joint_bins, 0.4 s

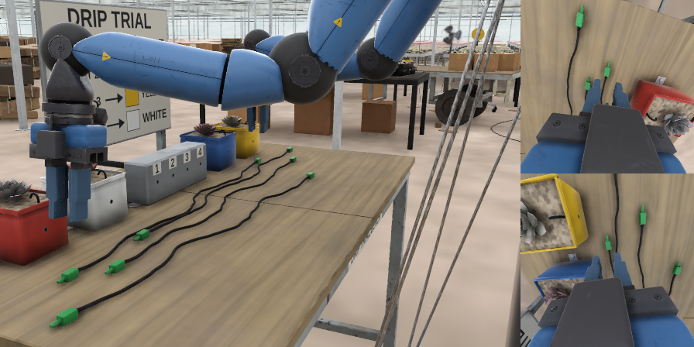R joints 7 24 78 -7 -98 78, 588 -311 903, 6 -14 -99, -100 -6 -5, 25. L joints 24 26 75 -8 -98 69, 545 451 903, -1 14 -99, 100 6 0, 25. Torso joints 748. Base. Camera 11 992 1144, 39 -89 -25, -92 -40 1

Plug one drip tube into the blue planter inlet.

128 128 130 128 126 128 67 128 128 130 128 126 128 68 99 128 128 128
